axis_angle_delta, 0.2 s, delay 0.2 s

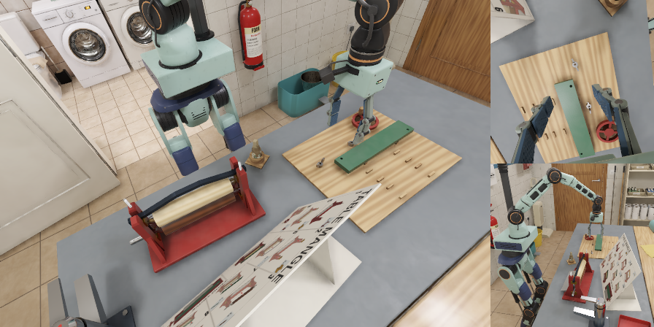R 551 236 974, 0 0 -100, -100 1 0, 78. Base. Camera 848 -196 1407, -60 27 -75, 52 85 -11

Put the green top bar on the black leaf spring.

position: 1.5 9.6 -2.2; rotation: 0.48 -0.41 0.77 0.9
base: 0.0 0.0 0.0
